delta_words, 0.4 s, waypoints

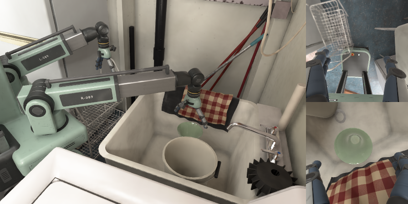R 215 690 847, 5 100 4, -68 0 73, 126, tips 0 -92 135, 12 90 136, -12 90 136. L -253 585 1132, 0 100 0, 75 0 -67, 126, tips 0 75 146, 12 -74 147, -12 -74 147. Camera 1455, 2 58 82, 100 -3 0

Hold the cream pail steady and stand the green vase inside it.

R right 4 down 61 near 7t500510506i500491505m500491505 L right 0
